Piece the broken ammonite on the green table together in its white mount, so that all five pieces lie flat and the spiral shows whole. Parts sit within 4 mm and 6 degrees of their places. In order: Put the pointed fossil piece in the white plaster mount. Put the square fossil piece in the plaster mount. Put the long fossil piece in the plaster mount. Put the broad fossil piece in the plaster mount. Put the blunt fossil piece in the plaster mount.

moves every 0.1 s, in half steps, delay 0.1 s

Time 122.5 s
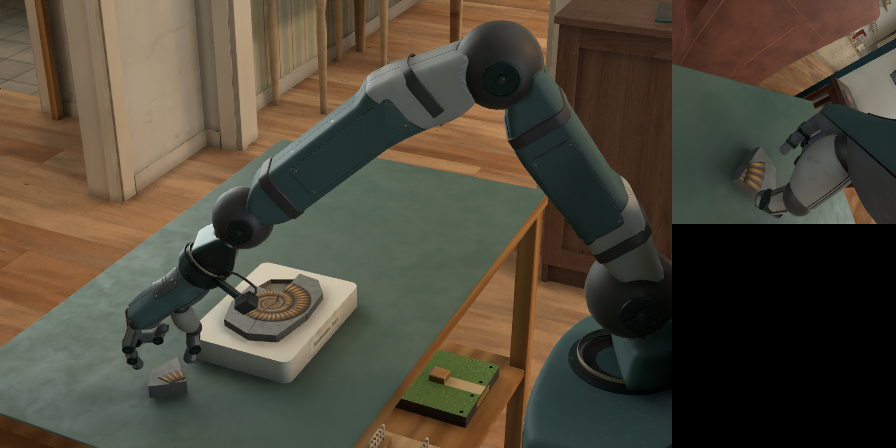C528 R440712551496598519402500481033t515514625i515580626m506544575e542610546

R502520501t500505500i500495500
Rt500504500i500494500
R500502500t500504500i500494500
Rt499500500i500498500
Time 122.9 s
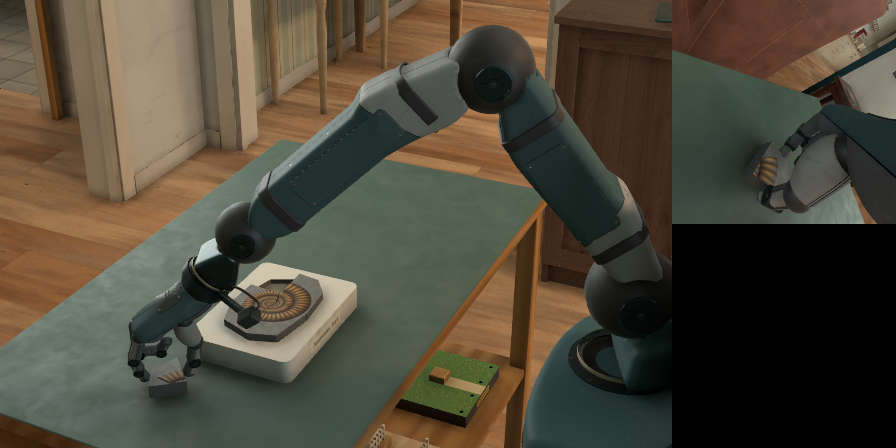C528 R440715551496598519402500481025t516519625i515573626m506544575e541611546

Rt500504499i500495499m500500499
Rt501509498i501491498m500500497
Rt501511498i501489498
R500500500500502500500i501490498m500500497
R499500502493510500500t500512498i501489498m500500497
R498500503485520497500m500500497
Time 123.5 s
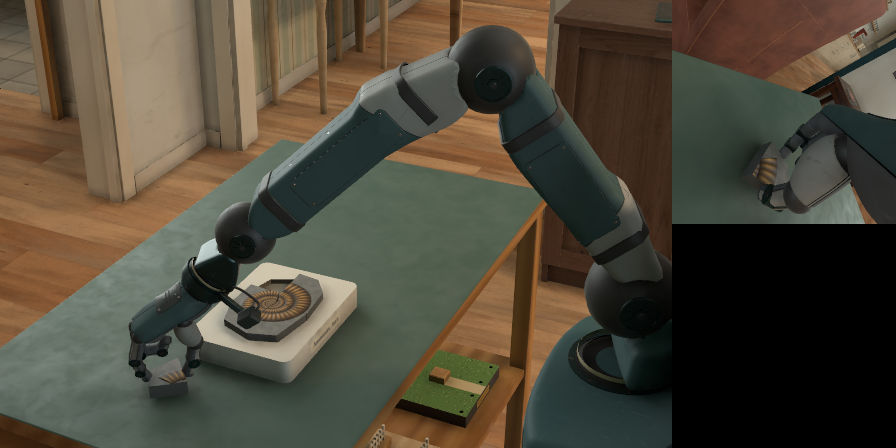C528 R440715551496598519402500481023t515520624i515572626m506544571e541611546

R499500504478530497500m500500497
R499500504474538499500
R501500506471540500500t501511498m500500497
R501500506472540503500
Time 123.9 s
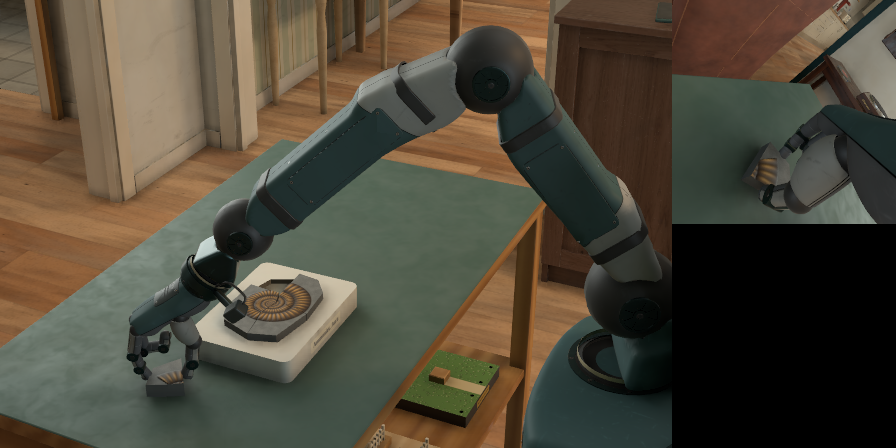C528 R440715551499600501400499506023t515520624i515572625m506544567e541611547

R503500507472540505500t502511498m500500497
R503500507471540507500
R503502507476534508500
R502500504483524508500m500501498
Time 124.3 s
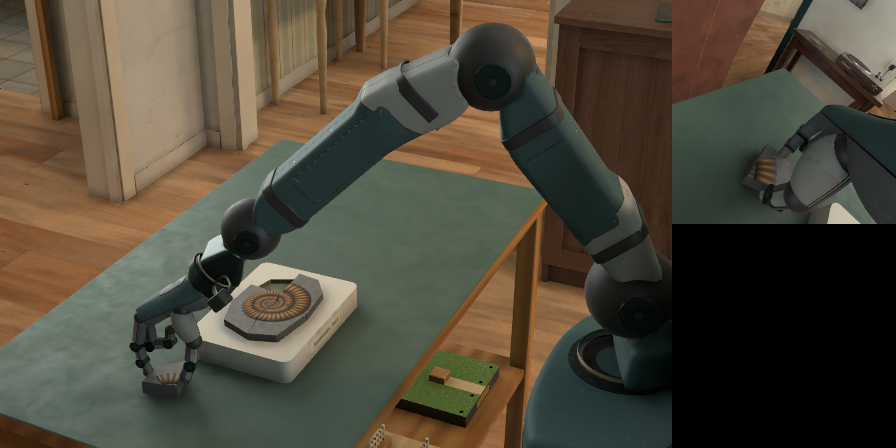C528 R440715552493598481406500535023t515520624i515572626m506544564e542610548

R502492501497504501500
R498482499513482495500
R496472495526464493500
R497468493532458492500
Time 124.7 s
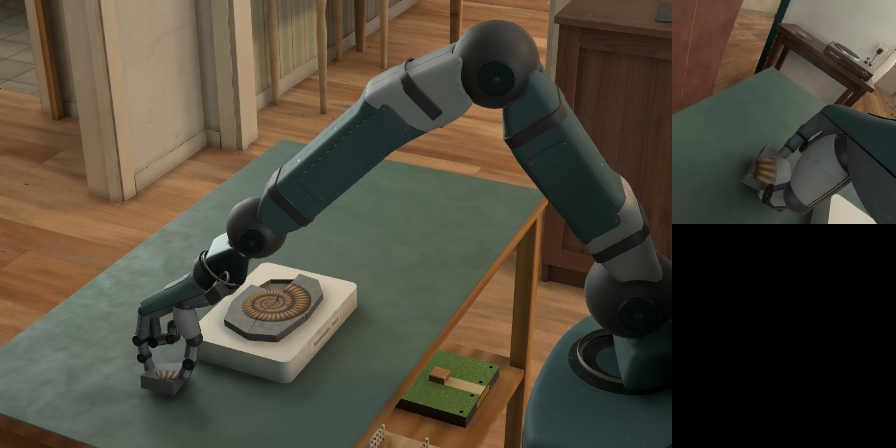C528 R440713552494598483405500532024t516520624i515572626m506545563e543610548

R498476496521470495500
hold
hold
hold
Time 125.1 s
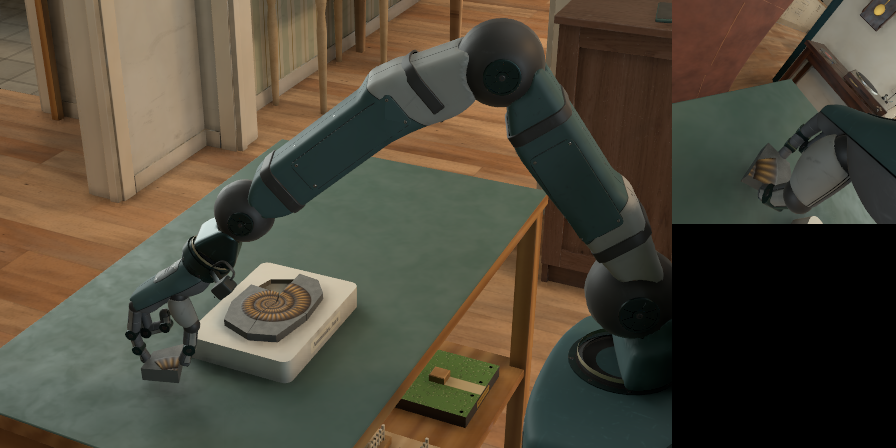C528 R440709552499600495401500515024t516520624i515572626m506545562e544609547

R509482511500502500500
R521466529500506500500
R540462556500512500500
R553466579500518500500
